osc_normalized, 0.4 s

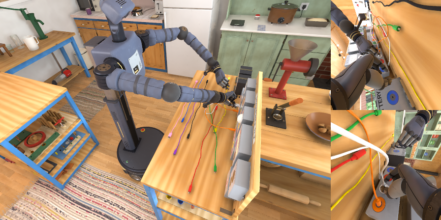R 735 71 917, 78 2 -63, -2 100 0, 1, tips 16 35 124, 17 58 125, 7 45 62, -10 43 56, -22 41 51. L 685 257 918, 81 -8 -57, 10 100 0, 9, tips 15 -30 124, 15 -64 125, 7 -44 74, -10 -40 66, -21 -39 60. Base. Camera 585 -810 1691, -25 67 -70, 96 29 -7

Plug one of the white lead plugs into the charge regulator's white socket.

[0.000, 0.000, 0.000, 0.000, 0.000, 0.000, 0.79, -0.007, -0.051, 0.004, -0.001, 0.058, 0.003, 0.000, 0.000, 0.013, -0.001, -0.002, 0.010, -0.004, -0.001, 0.008, 0.000, 0.000, 0.000, 0.000, 0.000, 0.000, 0.93, 0.001, -0.021, -0.007, 0.001, 0.020, -0.007, 0.000, 0.000, 0.000, 0.000, 0.000, -0.007, 0.000, 0.000, 0.000, 0.000, 0.000, 0.000]
